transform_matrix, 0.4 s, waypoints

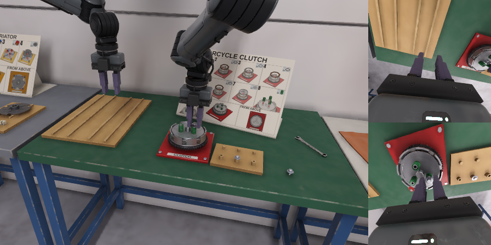R 162 -82 100, 0 0 -100, -5 -100 0, 21. L 181 212 177, 0 0 -100, 8 -100 0, 32. Base. Camera -579 -187 488, 87 17 -46, 20 -98 3
right matrix: 0.999 -0.054 -0.003 0.162 -0.054 -0.999 0.000 -0.082 -0.003 0.000 -1.000 0.100; gripper: 0.021
left matrix: 0.997 0.082 0.004 0.181 0.082 -0.997 0.001 0.212 0.004 -0.001 -1.000 0.177; gripper: 0.032
base: 0.000 0.000 0.000

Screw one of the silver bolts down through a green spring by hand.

right matrix: 0.775 0.632 -0.001 0.163 0.632 -0.775 -0.002 -0.081 -0.002 0.001 -1.000 0.101
